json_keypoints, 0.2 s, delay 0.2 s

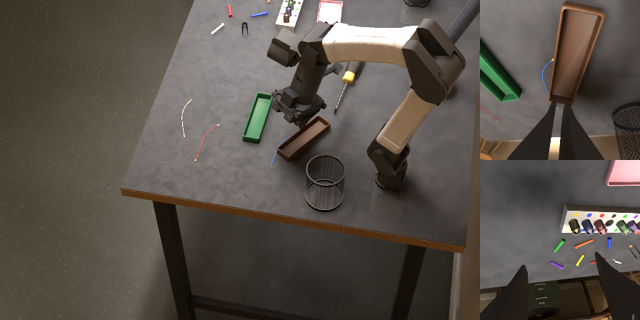R 344 -332 124, 38 23 -89, -33 94 10, 75. L 272 236 70, 25 24 -94, -81 58 -7, 10. Camera 89 1379 1421, 17 -59 -79, -97 -23 -4
{"right": {"points": [297.8, -359.6, 231.5, 359.4, -376.7, 119.4, 328.5, -287.4, 129.0]}, "left": {"points": [242.3, 207.5, 182.9, 259.9, 244.8, 69.2, 284.3, 227.4, 71.3]}}

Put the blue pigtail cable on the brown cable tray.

{"left": {"points": [290.0, 202.1, 168.6, 297.4, 250.5, 58.0, 324.8, 238.3, 58.6]}}
